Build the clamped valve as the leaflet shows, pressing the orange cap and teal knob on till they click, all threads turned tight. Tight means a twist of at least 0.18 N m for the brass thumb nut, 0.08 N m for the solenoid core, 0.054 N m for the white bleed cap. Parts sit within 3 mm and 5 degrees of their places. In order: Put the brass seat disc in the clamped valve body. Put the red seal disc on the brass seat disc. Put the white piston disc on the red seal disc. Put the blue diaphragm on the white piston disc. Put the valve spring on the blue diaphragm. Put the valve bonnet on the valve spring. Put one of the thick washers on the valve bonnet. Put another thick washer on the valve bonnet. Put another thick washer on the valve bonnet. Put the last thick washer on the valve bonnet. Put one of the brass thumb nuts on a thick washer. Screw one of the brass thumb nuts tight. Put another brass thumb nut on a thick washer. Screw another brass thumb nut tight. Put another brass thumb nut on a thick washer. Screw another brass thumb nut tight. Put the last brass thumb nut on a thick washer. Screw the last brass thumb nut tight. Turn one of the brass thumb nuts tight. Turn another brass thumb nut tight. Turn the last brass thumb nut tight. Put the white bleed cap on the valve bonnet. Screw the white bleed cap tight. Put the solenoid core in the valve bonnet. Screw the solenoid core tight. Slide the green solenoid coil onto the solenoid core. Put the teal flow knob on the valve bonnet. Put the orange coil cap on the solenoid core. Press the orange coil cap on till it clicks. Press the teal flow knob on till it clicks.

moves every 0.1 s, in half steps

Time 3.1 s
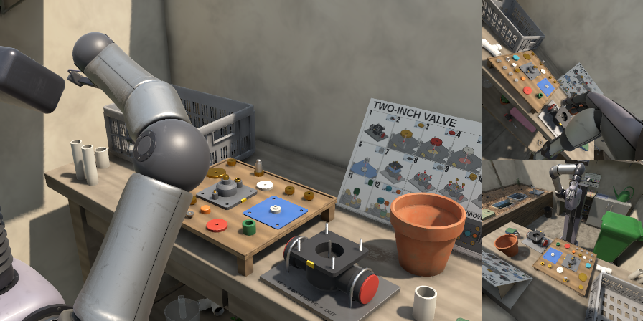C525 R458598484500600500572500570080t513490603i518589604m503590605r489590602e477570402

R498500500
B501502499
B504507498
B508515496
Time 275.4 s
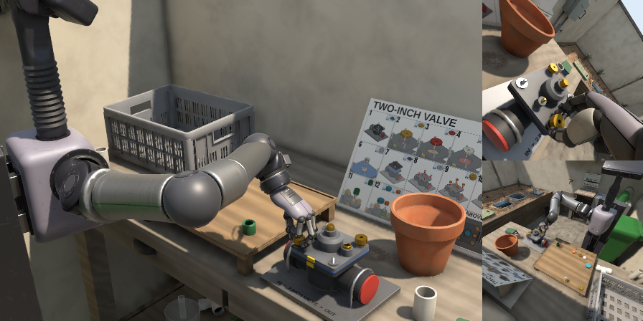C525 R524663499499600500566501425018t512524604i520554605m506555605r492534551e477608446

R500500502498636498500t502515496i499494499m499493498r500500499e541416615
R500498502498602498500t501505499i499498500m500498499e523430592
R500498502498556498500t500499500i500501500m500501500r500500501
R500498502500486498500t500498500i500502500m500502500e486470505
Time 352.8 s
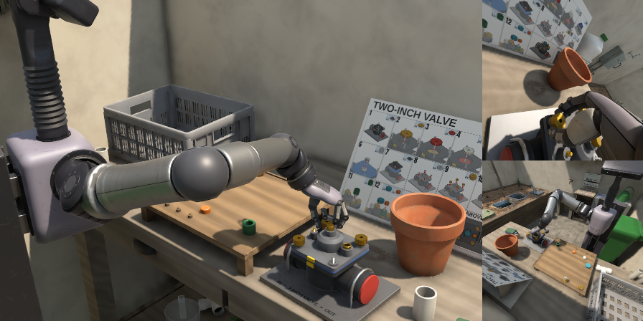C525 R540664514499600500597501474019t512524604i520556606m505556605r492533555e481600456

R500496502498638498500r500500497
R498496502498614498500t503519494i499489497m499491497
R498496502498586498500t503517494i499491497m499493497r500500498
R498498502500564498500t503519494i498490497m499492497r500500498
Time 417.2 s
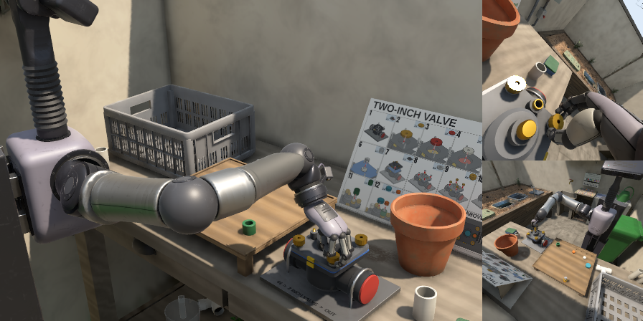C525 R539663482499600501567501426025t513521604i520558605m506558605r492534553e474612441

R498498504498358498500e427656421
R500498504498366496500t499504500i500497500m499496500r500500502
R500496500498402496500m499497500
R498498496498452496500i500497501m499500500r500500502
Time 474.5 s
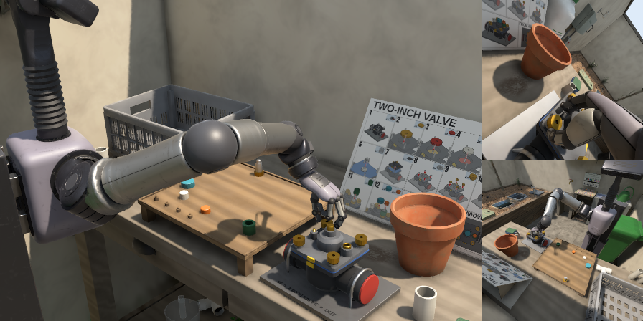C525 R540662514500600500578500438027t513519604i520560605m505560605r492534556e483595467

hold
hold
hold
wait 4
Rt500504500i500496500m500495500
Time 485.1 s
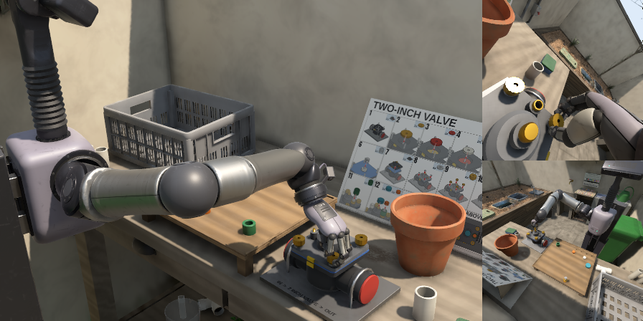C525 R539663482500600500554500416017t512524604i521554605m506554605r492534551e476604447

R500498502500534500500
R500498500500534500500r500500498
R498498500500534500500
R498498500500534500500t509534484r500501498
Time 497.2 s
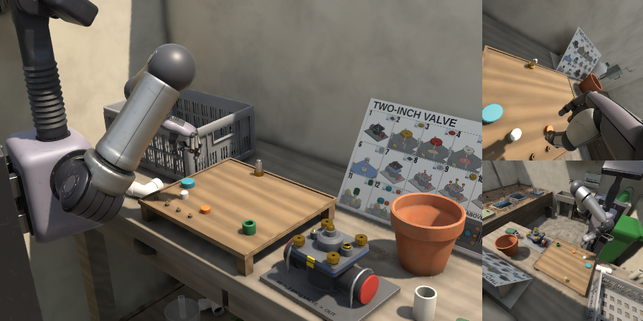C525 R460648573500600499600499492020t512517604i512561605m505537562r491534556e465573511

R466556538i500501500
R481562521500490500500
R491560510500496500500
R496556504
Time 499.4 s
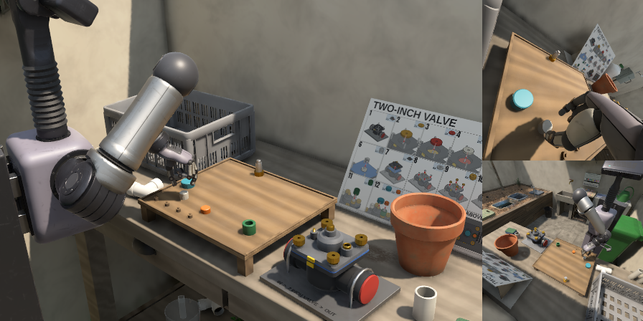C525 R457668577500600500600500498020t512516605i513562605m505537562r491534556e465581524

R498534498
R498530500
R498526500
R498520500
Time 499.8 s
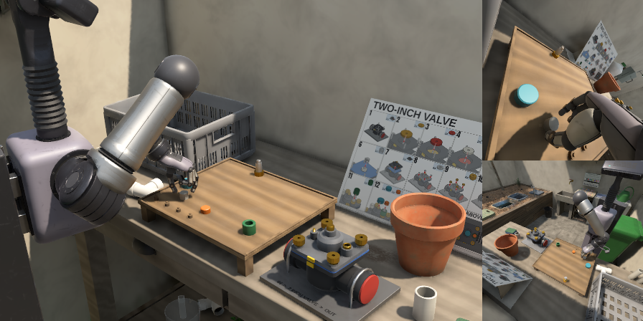C525 R457673577500600500600500498020t512516605i513562605m505537562r491534556e465583526

R498516500
R500512500
hold
hold
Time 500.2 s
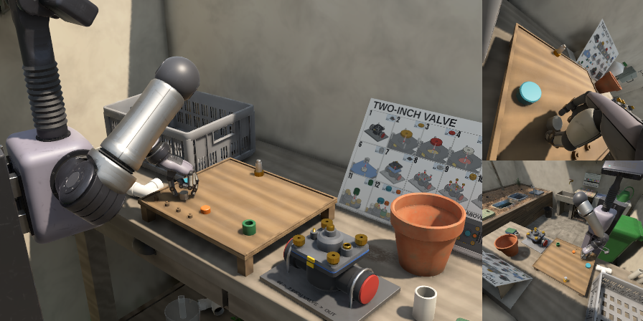C525 R457674577500600500600500498020t512516605i513562605m505537562r491534556e465584528

hold
R498500500t500505500i500497500
Ri500496500
Rt500505500
Rt500505500i500496500
Rt500504500i500496500
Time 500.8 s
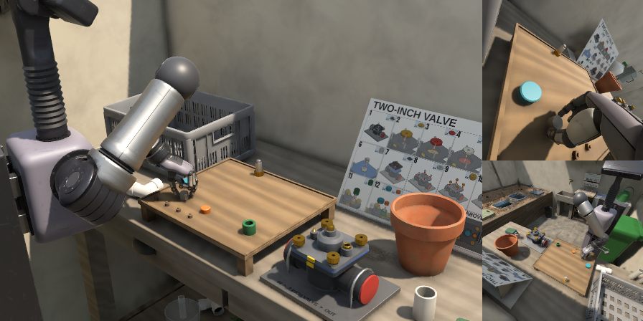C525 R457675577500600500600500498013t513522605i513558605m505537562r491534556e465584528

Rt500504500i500496500
Rt500504500i500496500
Rt501505499i501495499r500500499
Rt501511496i502489497m500500497r500500497
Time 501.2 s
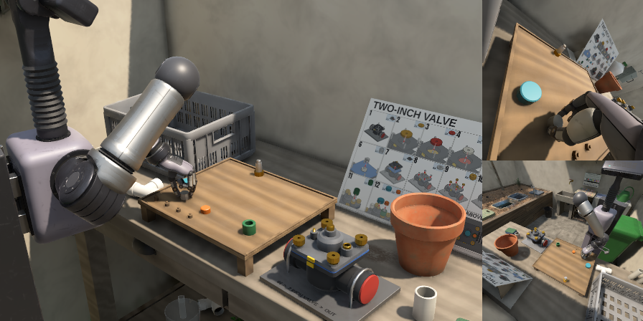C525 R457675577500600500600500498009t513524605i513556605m505537562r491534556e465584528

Rt501516494i502484495
hold
Rt501516495i502483495m500500497r500500498
Rr500500498
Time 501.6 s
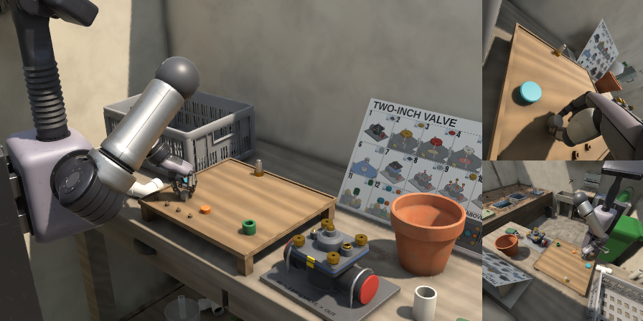C525 R457675577500600500600500498007t513526604i512555605m505537559r491534553e465584528

Rm500500497r500500498
hold
Ri503484494m500500497r500500498
hold
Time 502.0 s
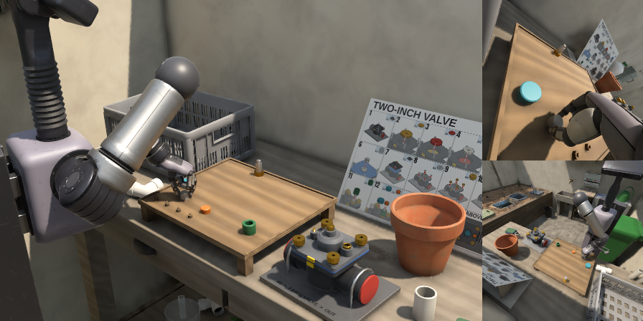C525 R457675577500600500600500498007t513525604i513555605m505537555r492534550e465584528

hold
R500494500m500501498r500501498
R500486500
R500478500
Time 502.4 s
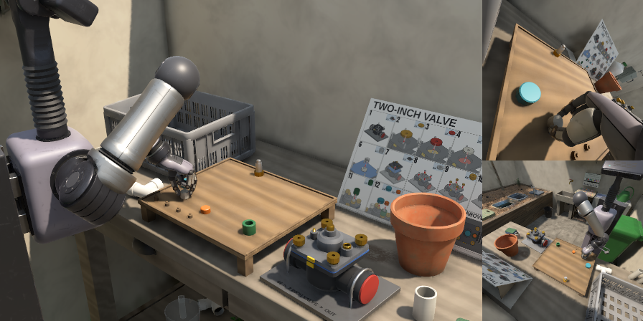C525 R457674577500600500600500498008t513525604i513555605m505538553r491535548e465584527

R498470500
R498460500r500501499
R498448500
R498430500
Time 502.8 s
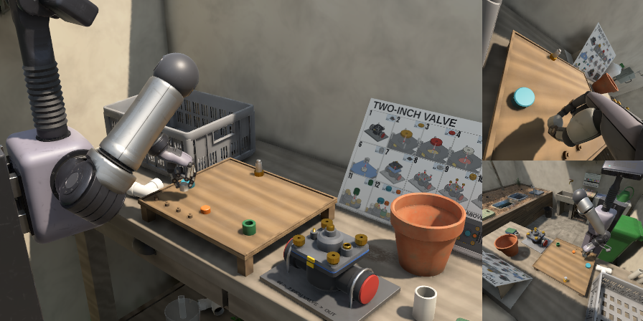C525 R457667577500600500600500498008t513525604i513555605m505538553r491536547e465581524

R498412500
R500388500
R500368500
R500354500
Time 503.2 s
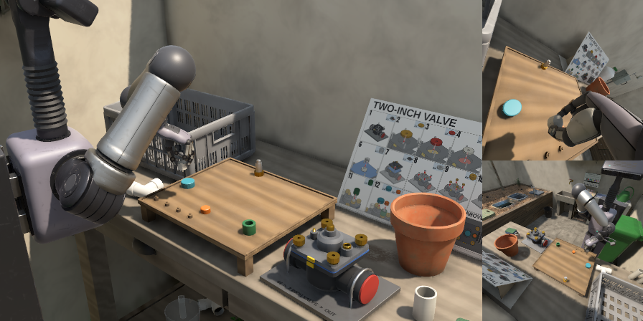C525 R457650577500600500600500498008t513525604i513555605m505538553r491536547e464576517

R500348496500502500500
R511352487500510500500
R526364471500520500500
R545400455500532500500
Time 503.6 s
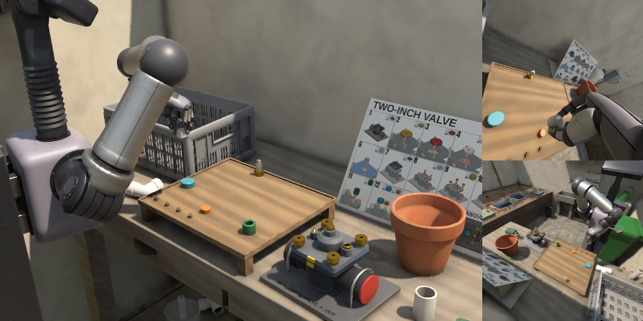C525 R459628574500600500600500492008t513525604i513555605m505538553r491536547e462570508

R560438441500542500500
R570472432500548500500
R574488428500552500500
R574496428498554500500
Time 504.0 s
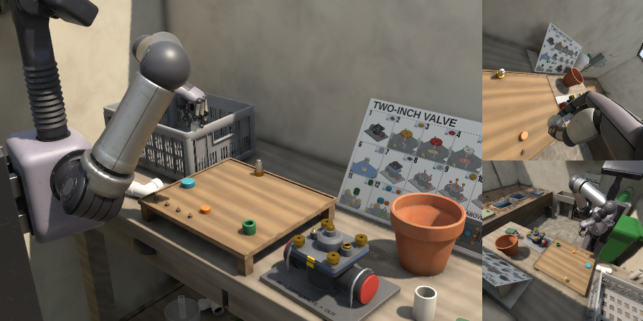C525 R470623564500600501595500468008t513525604i513555605m505538553r491536547e464569499

R574500428498554500500
R574500428498554500500
R574500428500554500500
R574500428500554500500
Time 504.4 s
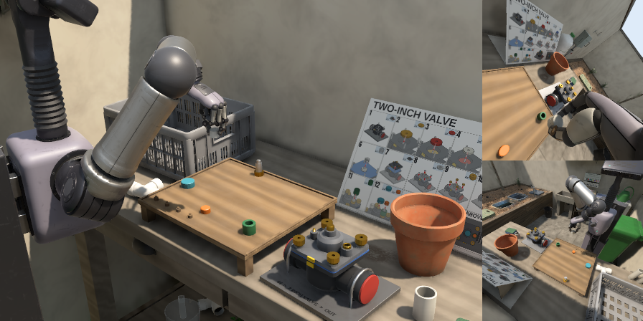C525 R482623553499600500581501442008t513525604i513555605m505538553r491536547e467570493

R574500428500554500500e500500464
R574500428498554498500e498498468
R574498428498554498500
R574498428498552498500e504504472
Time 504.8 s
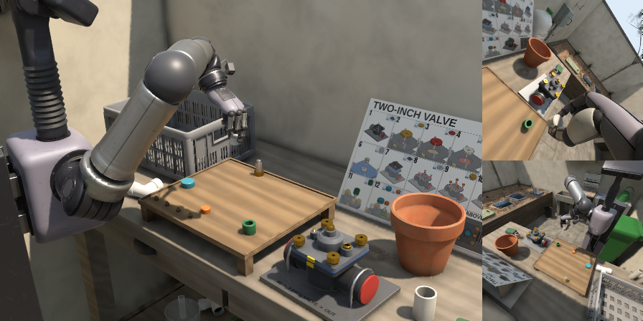C525 R494623542500600500561500421008t513525604i513555605m505538553r491536547e467571487

R574500428500552500500e499502478
R575500426500552500500e499502482
R574498428500554500500e505504486
R572498428500554500500e502502494
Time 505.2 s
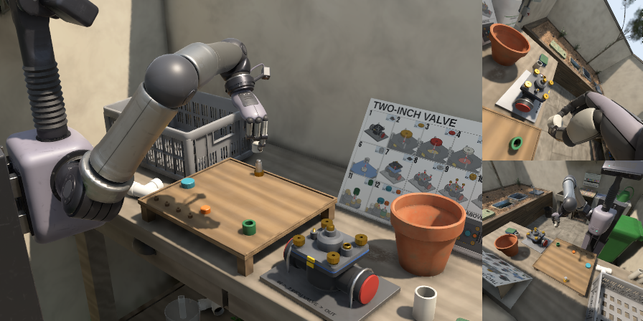C525 R506623531499600501537501407008t513525604i513555605m505538553r491536547e468571484

R574500428498554500500e504502500
R574500428498554498500e499500510
R574500428498552498500e501498520
R572498430500552498500e504502526
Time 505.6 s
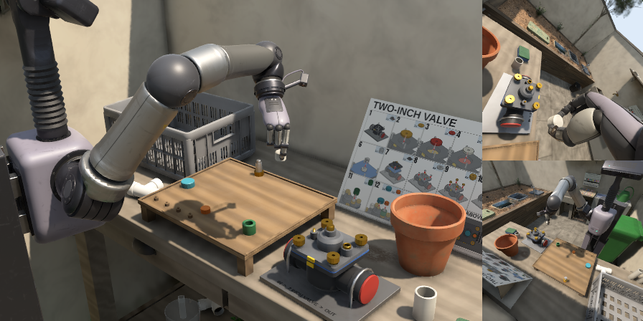C525 R518623520499600500508500400008t513525604i513555605m505538553r491536547e468572485

R572500430500552498500e510508531
R570510434500550498500e520516531
R564526438498546498500e531526524
R551552451498538500500e537534512
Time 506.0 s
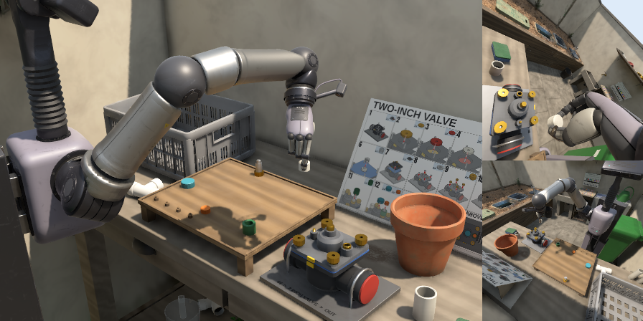C525 R529625509500600500482500402008t513525604i513555605m505538553r491536547e471574489

R536576464498528500500e538536504
R521590479500516500500
R509592490
R500586498
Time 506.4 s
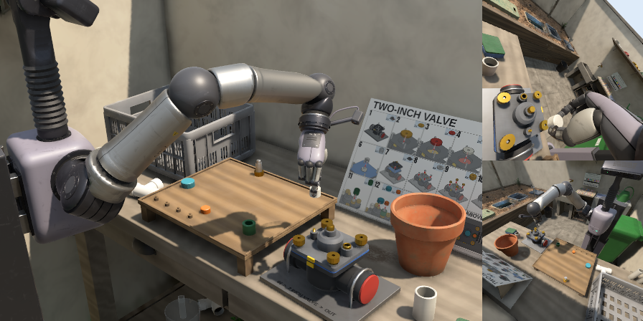C525 R533639506499600500473500404008t513525604i513555605m505538553r491536547e476579490

R498578500
R496570500
R498562502
R496552502
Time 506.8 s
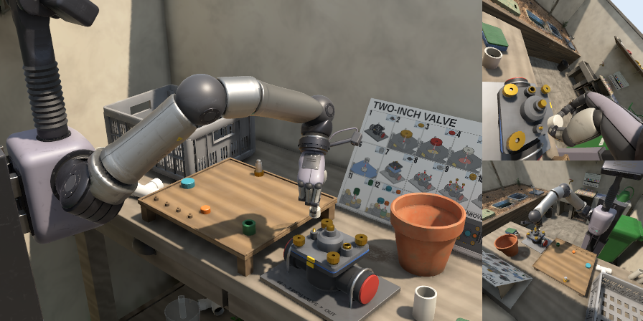C525 R533650506500600500473500404008t513525604i513555605m505538553r491536547e479582490

R498542502
R496530502
R498522502
hold
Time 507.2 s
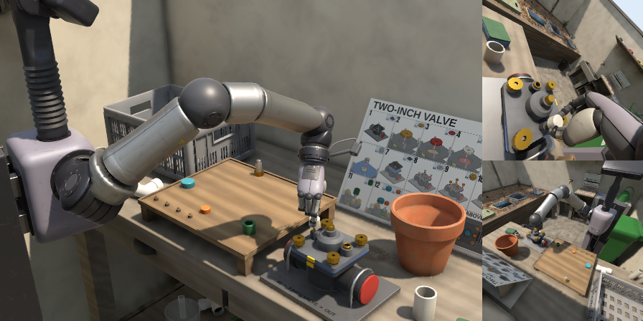C525 R533655506500600500473500404008t513525604i513555605m505538553r491536547e481584490

R498504500
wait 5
R496498502
hold
hold
hold
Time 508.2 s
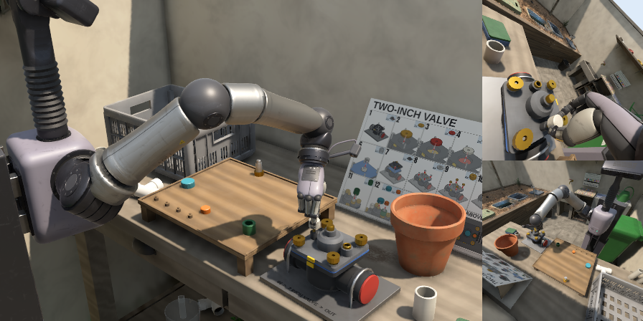C525 R533656506500600500473500404008t513525604i513555605m505538553r491536547e481584490

Rt502516495
R496500504
R496502504
R496504504
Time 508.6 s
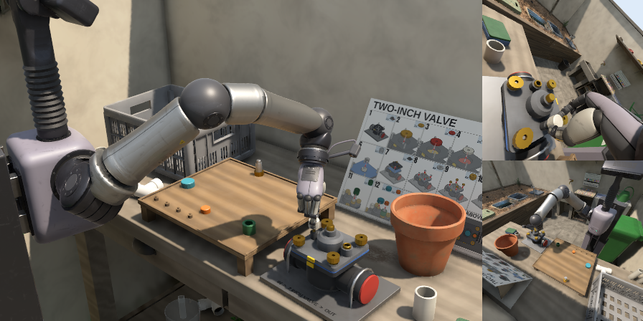C525 R532656506500600500473500404008t513525604i513555605m505538553r491536547e481584490

R498508504
R498510502
R498510502
R498510502
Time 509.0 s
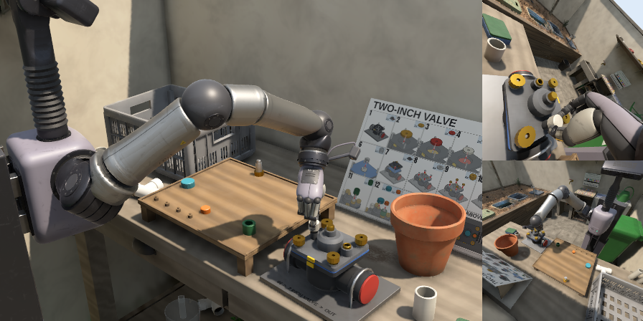C525 R532658506500600500473500404008t513525604i513555605m505538553r491536547e481585490

R498510502
hold
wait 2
R498502502500502500500
R496502502500510500500t501515495i502486495
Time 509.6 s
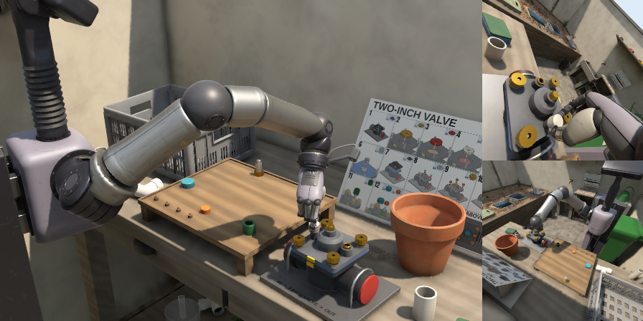C525 R533659506500600500473500404008t514525604i513555605m505538553r491536547e482585490

R498502500500544500500t501514496i502486496
R498502500500582500500
R498502500500616500500
R498502502500632500500i501487496
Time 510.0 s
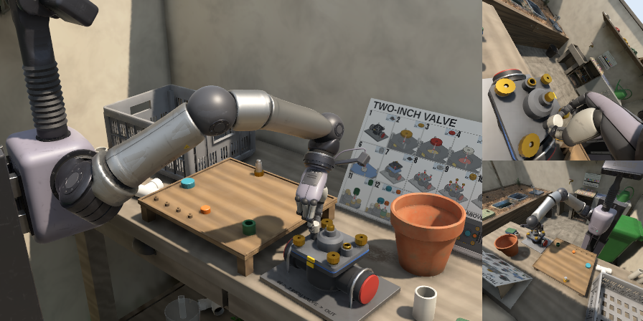C525 R533659506500600500443501418008t514525604i513554605m505538553r491536547e484589492

R498502502500640502500
R498502502500636502500t501511497i501490497e529558456
R498502502500604502500t500504499i501497499
R498500500500558502500t500499500i501501500
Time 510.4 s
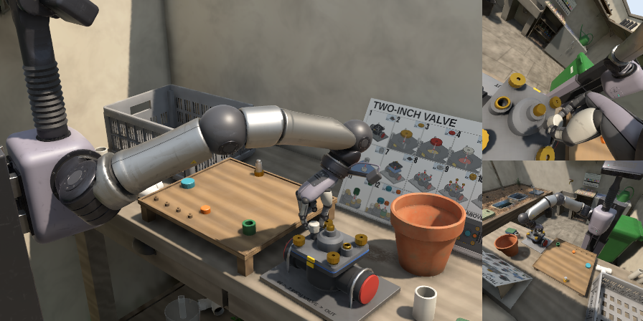C525 R533659506501600500404501473009t514525604i513555605m505538553r491536547e489598488

R498500500500486502500t500498500i501502500
R496500502500426500500t500498500i500503500
R496500502500384500500i500502500
R496498502500366500500t500499500
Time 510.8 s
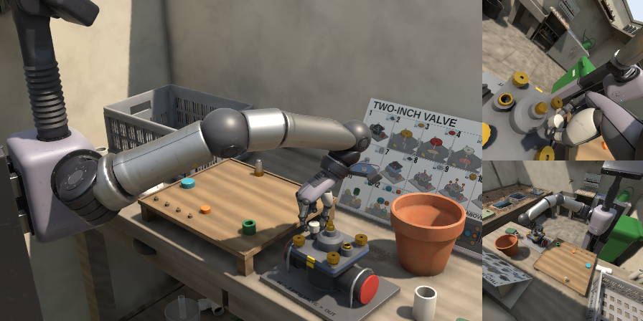C525 R533659506500600500411500454013t514522605i513558605m505538553r491536547e488597488

R496496502500360500500i500499500
R496496502500364500500t499504500i499498500m500499510r500498509
R498496502500402500500t499505500i499497501
R498498502500450500500
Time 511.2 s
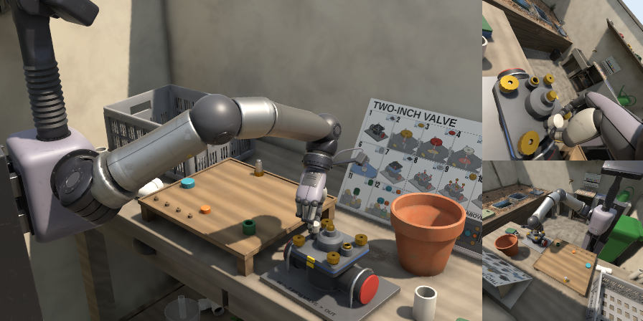C525 R532659506500600501462500407010t513524605i513557605m506536560r492534553e485590486

R498498500500518500500t499499500i500495500
R498500500500574500500t500505498i501495498
R498500500500612500500t500511497i502490497m500500497r500500498
R500498502500632500500t501517495i502487496
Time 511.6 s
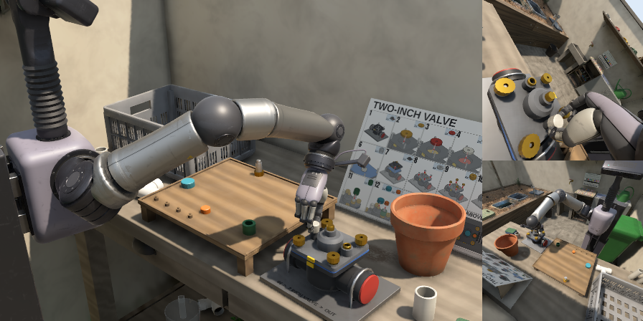C525 R532659506500600501443501418009t513524604i513555605m505537562r491534555e486592487

R500498502500638500500i502488496r500500497
R498498500500634502500t501511497i501490497
R498498500500602502500t501503499i501496499m500500501r500500501
R498498500500556502500t500498500i500501500
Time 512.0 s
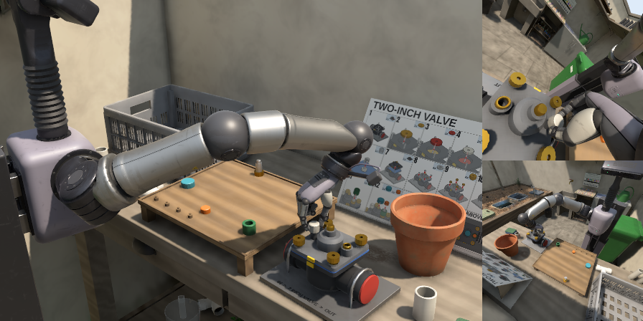C525 R533659506500600501403500474009t512525604i513555605m506537560r492534553e489599486

R496498502498484500500t500497500i500502500
R496498502498424500500i500502500
R496498502500382500500t501498500e484466525
R496496502500364500500
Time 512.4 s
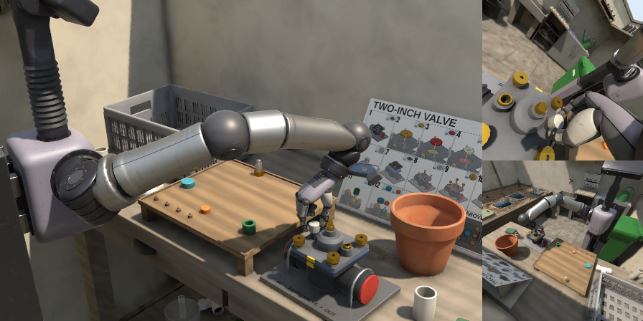C525 R533659506500600500411500454013t512522604i513557605m506537561r491534554e489598487

R496496502500360500500m500500501
R496496500498366500500t500505500i499497500m500500502r500500501
R498496502500402500500i499496500
R498498502500450500500i500495500
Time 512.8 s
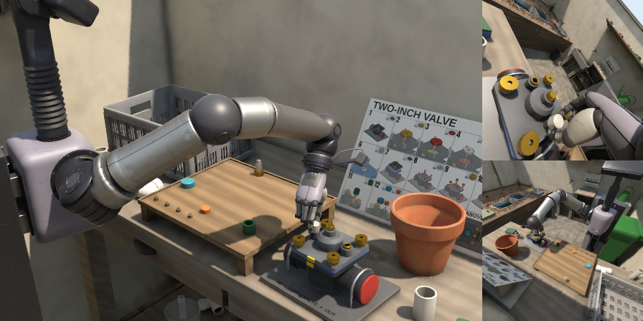C525 R532659506500600500462500408011t513523605i512556605m506537562r491534555e485590486

R498498502500518500500i501497499
R498500500500574500500t500507498i501492498m500500498r500500499
R500500500500612500500t501513496i502487496m500500497r500500497
R500498502500632500500t502514495i502487496
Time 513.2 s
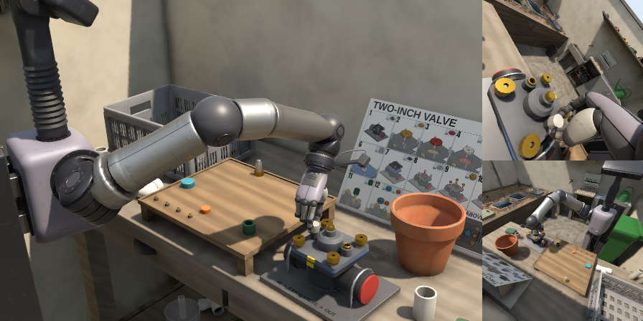C525 R532659506500600501450500414009t512524605i513555605m506537562r491534555e486593487

R498498502500638500500t502515496i502486496m500500497
R498498500500634502500t502511497i502489497r500500499
R498498500500602502500t500503499i500496499m500500501r500500501
R498498500500556502500t500499500i500501500
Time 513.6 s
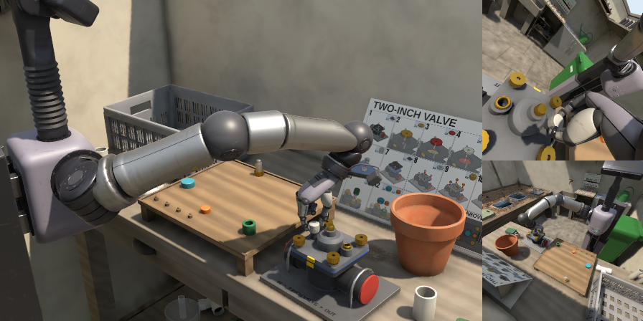C525 R533659506500600501403500474009t512524604i513555605m506537559r492534552e489599486

R498498500498484500500t500498500i499502500
R496498502500424500500t501497500i500503500
R496498504500382498500e485464523
R496496504500364500500
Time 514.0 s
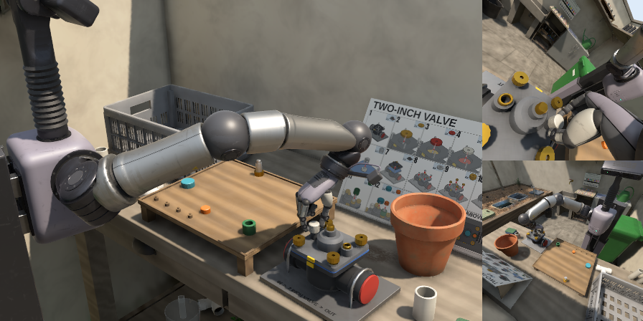C525 R533659506500600501411500454013t512521604i513558605m506537560r491534553e489598487

R496496502498358500500m500500501r500500501
R496496500498364500500t501505500i500496500m499500502r500500502
R498498500498402500500i500495500
R498498500500452500500i500495500m500500501
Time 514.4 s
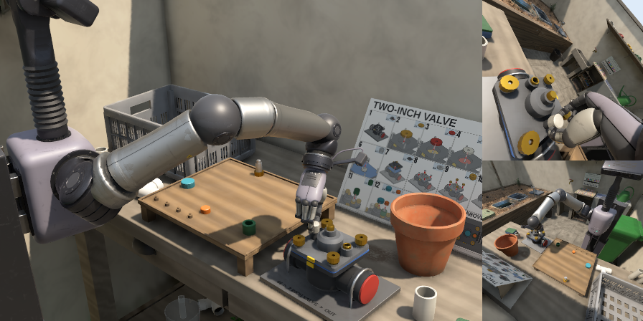C525 R532659506500600500462500407010t513523605i513556606m505537562r491534555e485590486

R498498502500520500500t500502499i500497499
R498498502500574500500t500507498i501492498m500500499r500500499
R500500502500612500500t501513496i502487496m500500497r500500497
R500498502500630500500t501514496i502487496
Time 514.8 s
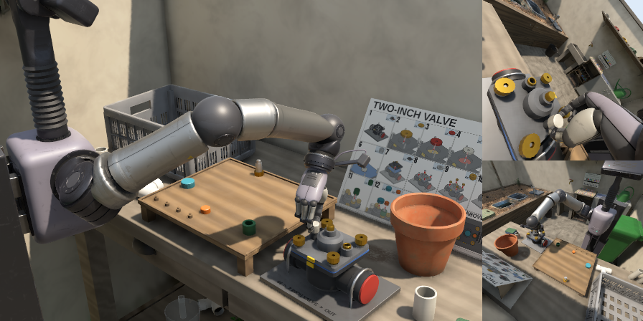C525 R532659506500600500442500418009t512524604i513555605m505537561r491534554e486593487

R500498500500638500500t502514496i502486496m500500497
R498498500500634502500t501510497i501489497r500500499
R498498500500602502500t500503499i500496499m500500501r500500501
R498498500500556502500t500499500i500501500
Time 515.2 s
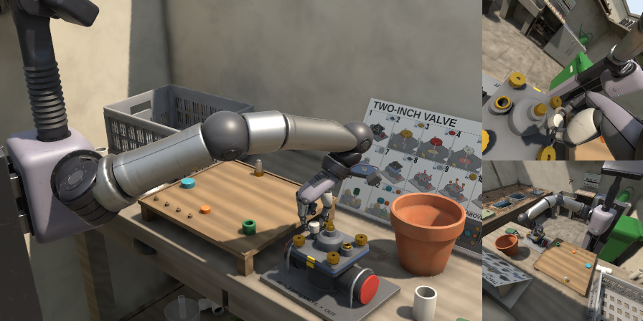C525 R533659506500600501403500474009t511524604i513555605m505537558r491534552e489599486

R498498500500484500500t500498500i500502500
R496498502500424500500t501498500i500502500e493480522
R496498502500382498500
R496496502498364498500i500501500
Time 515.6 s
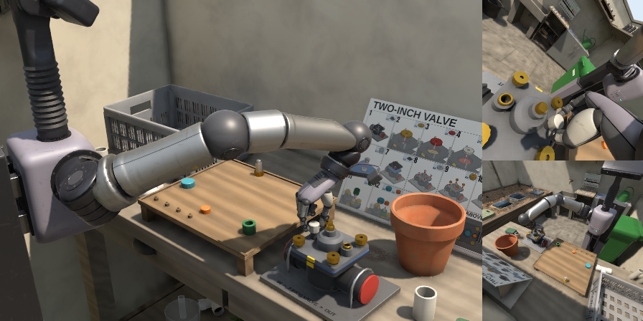C525 R533659506500600501411500454012t512522604i513557605m505537560r491534554e489597487

R496496502498358500500m500500501
R496496502498364500500t501499500i500501500r500500501
R498496502500400500500m500500502
R498498502500440500500r500500502
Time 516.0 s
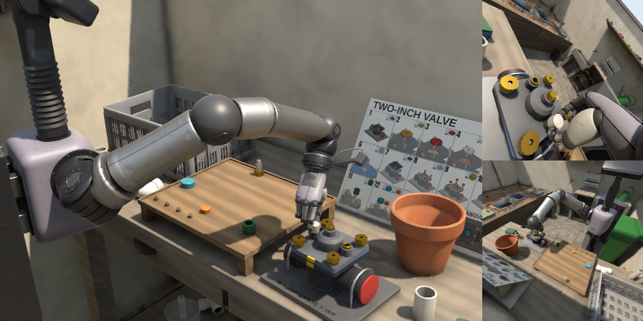C525 R532659506500600500462500407013t512521604i513558605m505537561r491534554e485590486

hold
Rt500499501
hold
Rt500499500
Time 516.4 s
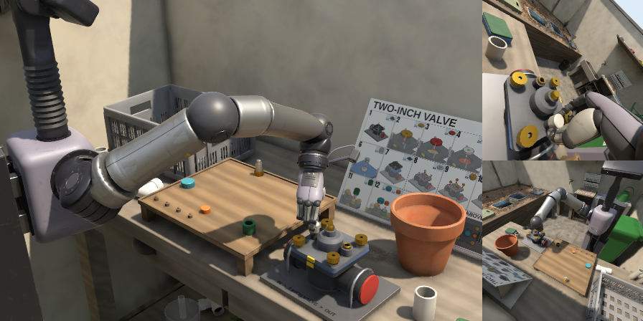C525 R532659506500600500473500404015t512520605i513558605m505537562r491534556e484589485

R496498502500502500500t500505500i500496500
R498498500500504500500t500506500i500495500
R498498500500512500500i500495500
R498498500500544500500t500502499i500497499
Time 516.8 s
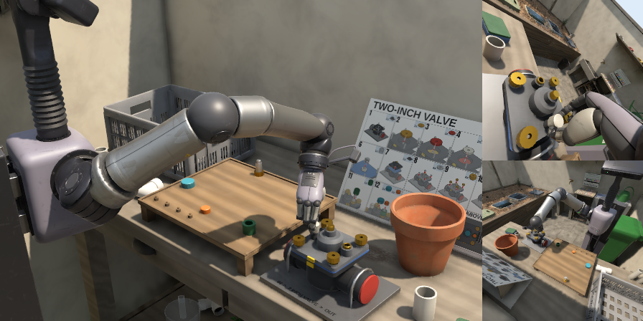C525 R532659506500600500470500405010t512524605i513556606m505537562r491534556e484589485

R498498502500582500500t501507498i501492498m500500499r500500498
R498498502500614500500t502512496i502487496m500500497
R500498502500632500500t502514496i502487496r500500497
R500498500500638500500t502514496i502486496m500500497
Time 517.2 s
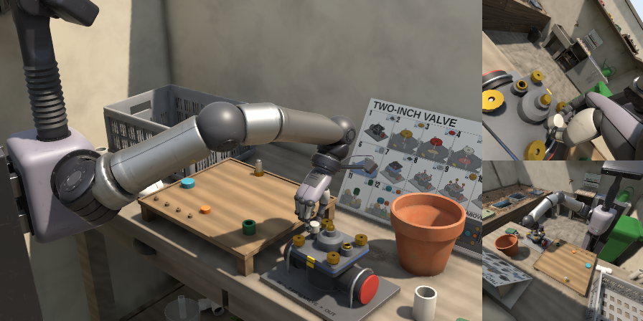C525 R533659506500600501423501437008t512525604i513555605m505537559r491534553e487595488

R498498500500634502500t501510497i501489497
R498498500500600502500t500503499i500496499m500500501r500500501
R498498500500554502500t500499500i500501500
R498498502500484500500t500498500i500502500e497494512
